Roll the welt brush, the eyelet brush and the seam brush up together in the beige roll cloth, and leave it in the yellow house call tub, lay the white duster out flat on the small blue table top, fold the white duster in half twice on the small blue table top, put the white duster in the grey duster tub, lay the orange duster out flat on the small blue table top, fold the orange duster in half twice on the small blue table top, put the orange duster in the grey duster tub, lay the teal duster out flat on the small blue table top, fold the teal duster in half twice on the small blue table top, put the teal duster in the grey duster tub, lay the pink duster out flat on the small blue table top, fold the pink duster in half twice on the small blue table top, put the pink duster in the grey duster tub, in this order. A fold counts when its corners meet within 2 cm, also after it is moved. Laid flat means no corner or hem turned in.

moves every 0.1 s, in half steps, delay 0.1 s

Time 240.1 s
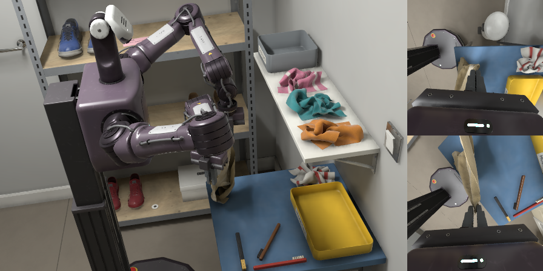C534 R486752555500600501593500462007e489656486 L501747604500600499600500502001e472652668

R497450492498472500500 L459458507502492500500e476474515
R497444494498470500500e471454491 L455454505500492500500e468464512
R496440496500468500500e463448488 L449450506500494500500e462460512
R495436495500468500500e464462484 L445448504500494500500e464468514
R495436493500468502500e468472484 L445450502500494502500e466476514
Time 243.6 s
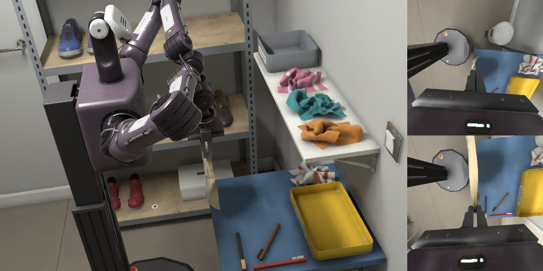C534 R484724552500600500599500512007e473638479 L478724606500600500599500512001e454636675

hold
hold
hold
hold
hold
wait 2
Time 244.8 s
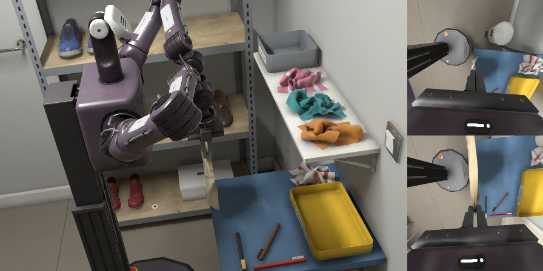C534 R484724552499600500599501512007e473639479 L477724606499600499599501512001e455637675

R445522487497500528500 L444524495497500528500
R449528486497500526500 L448532496499500524500
R465540490 L464540496500500514500
R483550494500500504500 L482548498e521518494
R493558495e523520511 L490560501e525520491
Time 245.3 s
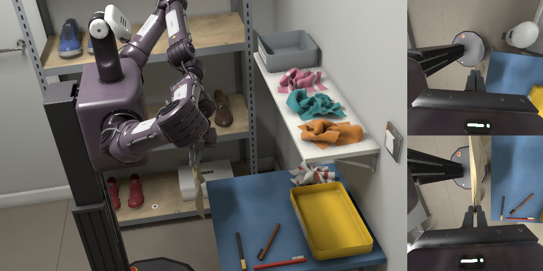C534 R472733549480598497597520511007e478645478 L466733604479598498597521512001e460643675

R495566495e528522515 L494570501500500500500e534528488
R496576498e534528520 L496576502e538534486
R496580496 L496580502e538538482
R498580496 L498582502e539542480
R498580496 L498580502e539544480
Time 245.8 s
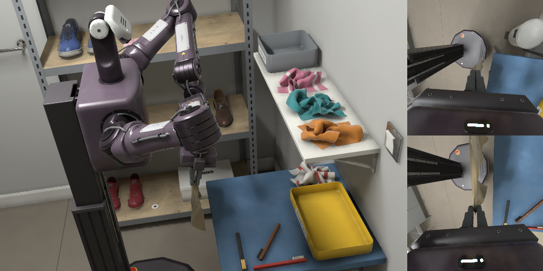C534 R471753548479598498597521512007e486653483 L465753604479598497597522512001e470653671

R498578496 L498578502e535544480
R502576496 L500578502e533546480
R506580499500500496500e528562517 L506580503501500494500e529548477
R512582497501500492500e523576507 L511582505501500492500
R518580498499500488500e518582502 L515580506503500490500e524558483
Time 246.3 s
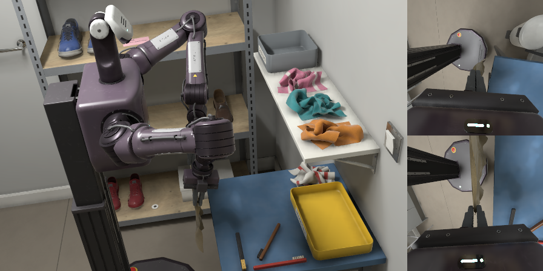C534 R472775548480598498597520512007e494668488 L465775603481598497597520512001e479666665

R522574499500500486500e512570503 L520574504503500488500e519566492
R524556499501498488500e504556498 L523558507504500486500e510558497
R528538499501500488500e499544492 L527540507503500488500e503544506
R536524500499500488500e498524496 L535524508501500488500e497532512
R544516501499500490500 L543516509501500488500e497520508
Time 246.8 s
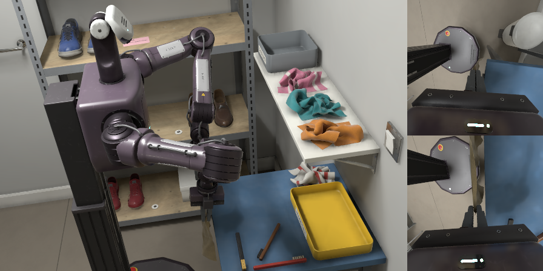C534 R479791548490600499599510512007e496682487 L472791604490599498599510512001e481679665

R552510504501500490500 L551512510503500490500e502506496
R556508505501500490500 L557508511503500490500
R558506503499500490500 L557506511503500490500
R558504503499500490500 L555506511503500490500
R556502505501500488500 L553504510503500490500
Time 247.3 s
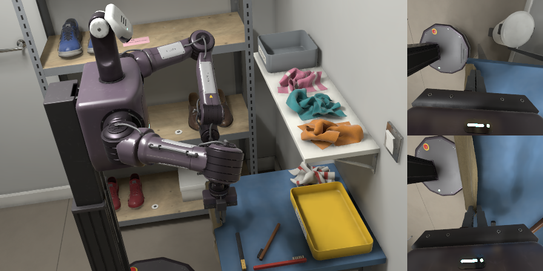C534 R493794549498600500599502512007e496682489 L486794605498600499599502512001e482680665

R556502505501500488500 L553504510503500488500
R556502503499500488500 L555502509501500488500e499518506
R556502503499500488500 L555502511501500488500
R558500505501500488500 L555502513503500488500
R558498505502500486500 L557500511503500488500
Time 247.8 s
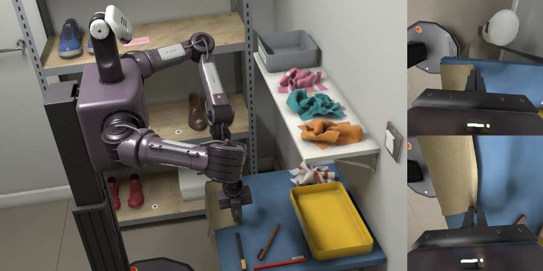C534 R508795551508600501599492512007e497682490 L501795607508600500599492512001e481682665

R556500505500500486500 L555500511503500488500
R554500502499500488500 L553500510504500486500
R554498504501500488500 L553502510504498486500
R552498504501500488500 L551502510503500488500
R550500504499500488500 L549500510501500488500e505498491
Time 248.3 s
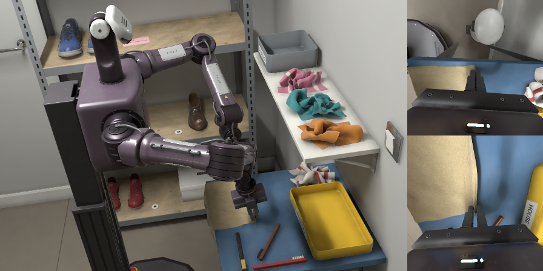C534 R522796553518598502598482512007e498683492 L515796609518598502598482512001e482683663

R550500504499500488500 L547500510501500488500
R548500504501500488500 L547500510503500488500
R548500502501500488500 L547500510503500488500
R550500502502500486500 L549500510503498488500
R550500504500500486500 L549502510502500486500
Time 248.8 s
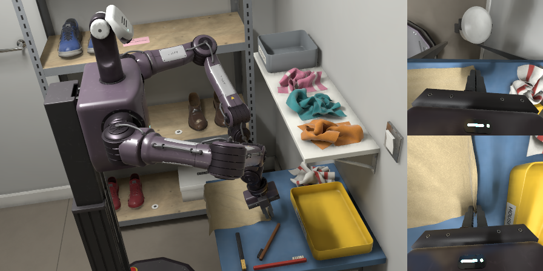C534 R535796554528596504595472512007e499684495 L528797610528596503595472511001e483684661

R546500503499502488500e508502519 L545502509502500486500
R540500503501500490500 L541500511503500488500
R532498502501500492500 L529498509503500492500e500516498
R520498500501500494500 L519500506e497522506
R512498497 L511500505500498496500e500510500
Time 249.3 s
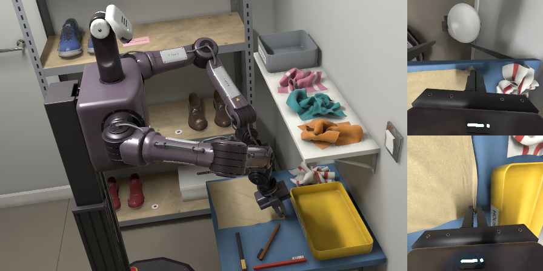C534 R545797556536593505593464511007e499685497 L538797611536593504593464511001e483687661

L505500507e500504498
R500498498498500498500
hold
hold
L502500504502500500510
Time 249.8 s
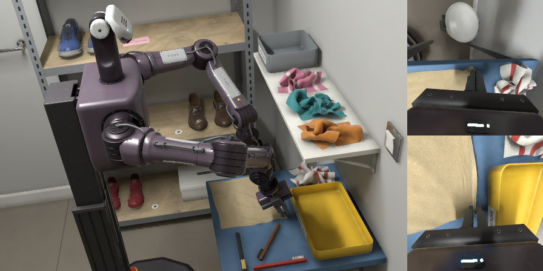C534 R546797556537593505592463511007e499685498 L539797611537593504592463511001e483687661

R502498498500502500505 L502500504502500500507
R502498498500502500510 L501500506502500498512
R502496500 L503498506
R502494500498500498515 L501498506502498500513
R500494500 L502496504
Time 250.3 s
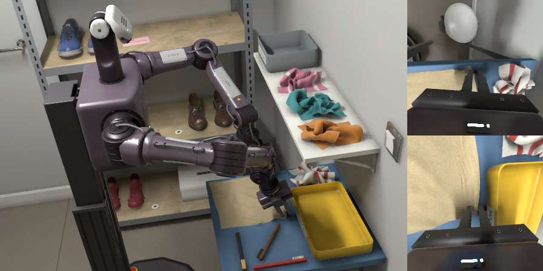C534 R547796556537593504592462511023e500685498 L540797612537593504592463511011e484687660

R498490500 L502492504502500498514
R496480496500502500500 L498482504
R493474491502506502503 L489474505500500502500
R481472474503514508500 L483468508499500508500
R471474454504522515500 L472470513498500514500
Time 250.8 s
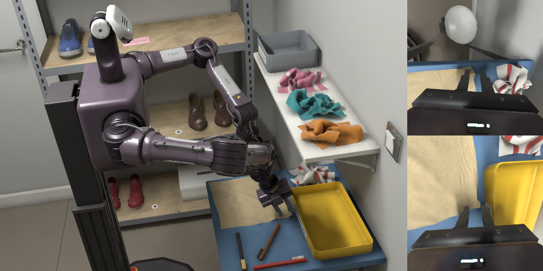C534 R546793554536593503593464508027e498682494 L539793613536593505593464511025e483684663

R468476446506528519500 L468472516498500516500
R466480444506530521500 L468476516498500516500
R466482444506530521500 L468478516498500518500
R468484446504530521503 L468480514498500518500
R471486454504526517500 L472484513498500514500
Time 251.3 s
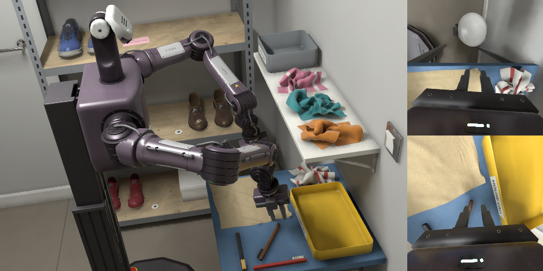C534 R537787539519598501596482480027e492679482 L531786617521598503597479511025e480680668

R476488465503520512500 L478486512499500512500e498488502
R486494480501510508500 L487492507
hold
hold
R498498502
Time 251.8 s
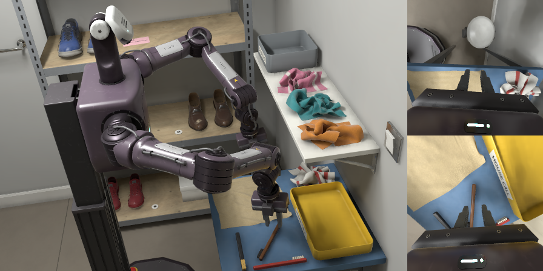C534 R534785532511599501594490468030e490679478 L527784619514599502598486512025e479678669

L498498502
hold
hold
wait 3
R500498500 L500500502
hold
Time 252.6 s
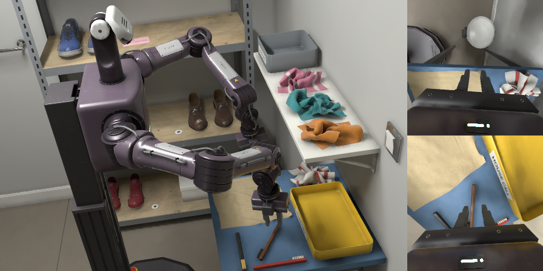C534 R534785532511599501594490468030e490679478 L528784619514599502598486512025e479678669

hold
hold
R496500500e507496511 L494500501500504500500
R496500500500502500500 L489498505500508502500
R496500498500504502500 L485498508502514502500
R493502495500504504500 L481498510502522504500
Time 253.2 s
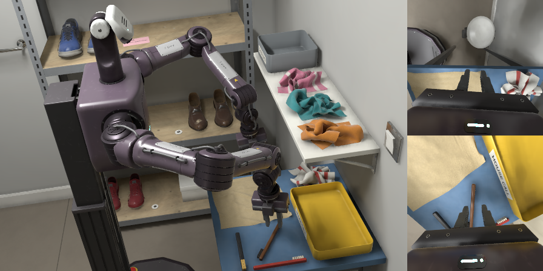C534 R534785532510599501594490467030e490678478 L526784620513599502599487507025e479677670

R493504493502504504500 L475498511502528504500
R493504493500506504500 L470498515501532506500
R493504493500506504500 L468498516501534506500
R493504493500506504500 L468498516501534506500
R491504491500506504500 L468498516501534506500
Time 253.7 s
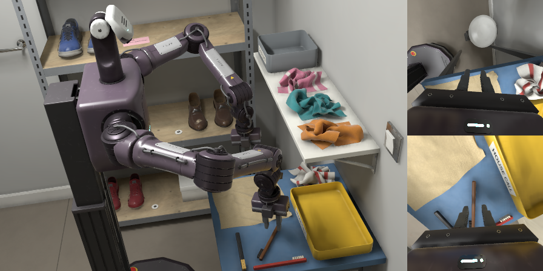C534 R532787530506600500593494463030e490679478 L519784623509600500597492478025e476675674

R493504493500506504500 L468498514502536504500
R493506493500506504500 L466498514502536504500
R493506493500506504500 L468496516501534506500
R493506493500506502500 L466498516501534506500
R493506493502504502500 L464498514502534504500e486506518
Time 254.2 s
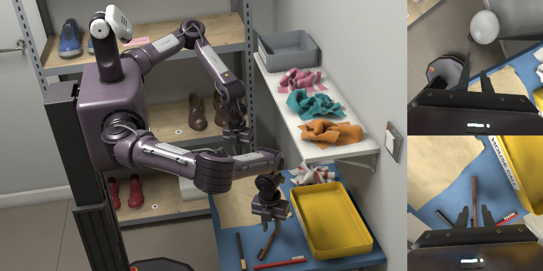C534 R531789528502600500590498457030e490680478 L511784628503600500585497447025e472672678

R493506493502504504500 L464498514502534502500e483516522
R495508495 L464498516502536504500e483516522
R496508498500502500500 L464500516502536504500e484510520
R496510496500502500500 L462500516500534502500e479508522
R495514495 L458498513500534500500e480506520
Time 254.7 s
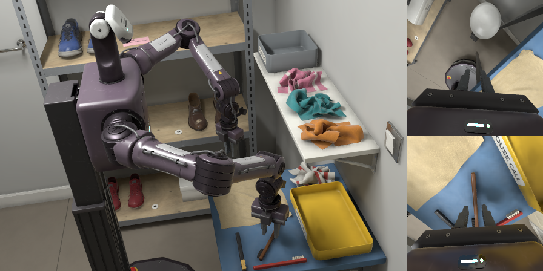C534 R530791527500600500589500455030e490682477 L501784631500600500562500422025e466675685

R496518498500502500500 L456498513500534500500e477508521
R496522500 L452500512500534500500e478508519
R496522500498500500497 L454500511500532500500e475510521
R498518500 L465498508500526500500e482510514
R498514500500500500500 L475498505500518500500
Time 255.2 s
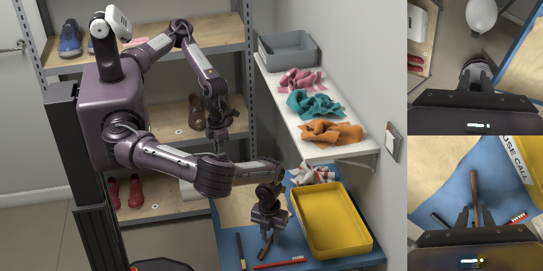C534 R529797526500600500589500454030e491685479 L489783635500600500535500406025e459677691

L485500504
L494500501
hold
hold
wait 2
R498498500500500500497
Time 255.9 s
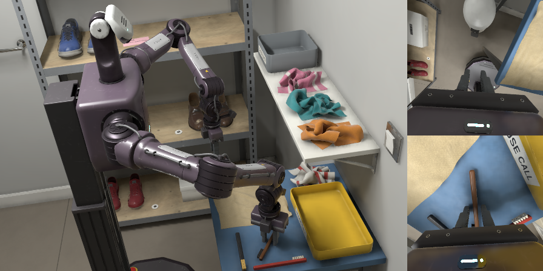C534 R529798526500600500589500454027e491685479 L487783635500600500529500404025e458677692

hold
hold
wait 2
R498500500500500500497
hold
R498498500500500500497
